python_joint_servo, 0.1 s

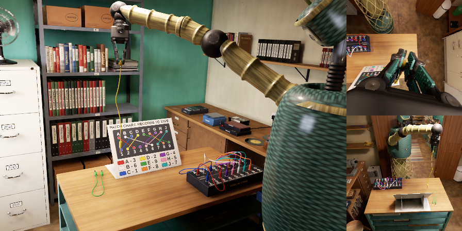R joints 124 1 28 26 -3 -113 62, 916 -75 1468, -28 28 -92, 71 70 0, 12. Torso joints 748. Camera 12 919 1575, 50 -82 -26, -84 -53 5
arm.servo_j([2.166, 0.020, 0.492, 0.457, -0.058, -1.965, 1.090])
arm.gripper.move(0.012)
torso.move(0.748)

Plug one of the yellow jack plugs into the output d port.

arm.servo_j([2.256, 0.034, 0.469, 0.634, -0.144, -1.856, 0.924])
arm.gripper.move(0.000)
